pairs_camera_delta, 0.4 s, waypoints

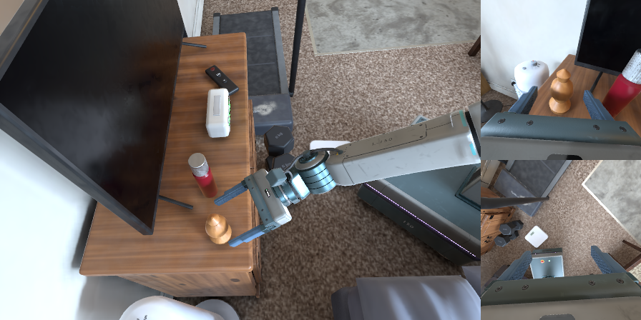R 464 -929 876, 10 51 85, 70 -65 31, 110. L -26 127 596, -84 50 20, -35 -79 51, 85. Camera 1399, -10 -51 -85

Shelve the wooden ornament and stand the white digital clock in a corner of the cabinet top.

R: position x=+0 y=+0 z=+0 rotation rx=+0.0 ry=-0.1 rz=+0.0 | L: position x=-26 y=+15 z=+9 rotation rx=-1.1 ry=-2.1 rz=+1.4
